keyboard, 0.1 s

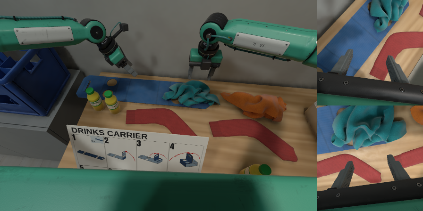R 173 474 464, 1 100 -1, 100 -1 -9, 70. L -117 469 506, 49 87 7, 39 -15 -91, 70. Base. Camera 680, 0 83 56, 100 0 0

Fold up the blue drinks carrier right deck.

R> d1 f13 w9 L> d21 f17 w5 i1 e4 l2
